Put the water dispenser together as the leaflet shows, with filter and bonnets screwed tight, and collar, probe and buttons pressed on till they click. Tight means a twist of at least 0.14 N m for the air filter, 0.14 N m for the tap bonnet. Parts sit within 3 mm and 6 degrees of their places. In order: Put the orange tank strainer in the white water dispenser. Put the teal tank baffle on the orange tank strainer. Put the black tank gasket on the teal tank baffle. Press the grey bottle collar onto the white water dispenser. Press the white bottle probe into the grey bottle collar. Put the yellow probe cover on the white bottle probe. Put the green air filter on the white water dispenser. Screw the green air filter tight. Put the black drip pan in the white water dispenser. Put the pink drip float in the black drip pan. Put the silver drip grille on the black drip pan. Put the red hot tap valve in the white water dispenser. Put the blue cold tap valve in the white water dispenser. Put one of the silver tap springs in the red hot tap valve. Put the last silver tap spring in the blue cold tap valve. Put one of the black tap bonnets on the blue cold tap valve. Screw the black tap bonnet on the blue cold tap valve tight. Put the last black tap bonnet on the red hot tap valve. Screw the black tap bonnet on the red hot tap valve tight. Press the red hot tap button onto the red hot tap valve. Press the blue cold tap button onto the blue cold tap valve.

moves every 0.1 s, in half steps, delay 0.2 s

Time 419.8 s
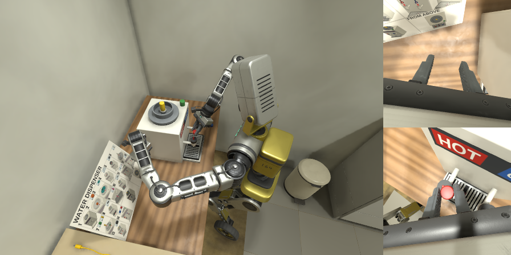C549 R499711415455585473448500585024e563646490 L432725378500600501552499585050e467678315

hold
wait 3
R500502500
R500506500500500498500
R500508500
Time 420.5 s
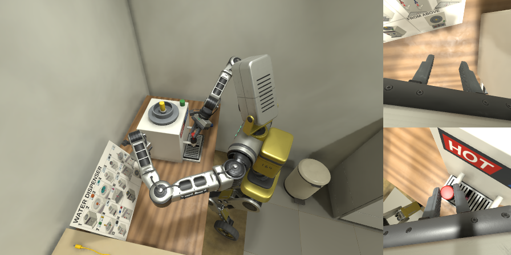C549 R498712412456585471444500583024e559647488 L432725378500600501552500585050e467678315

R500510500
R500510500
R500512500
R500512500
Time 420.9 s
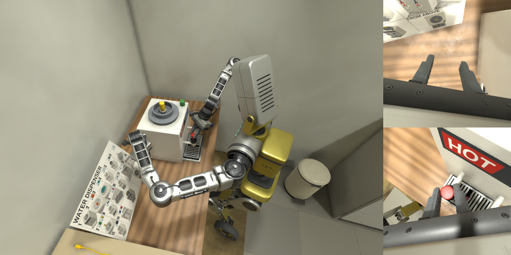C549 R498713412457585471444500583024e558648487 L432725378500600501552500585050e467678315

R500512500
R500510500
R500510500
R500512500
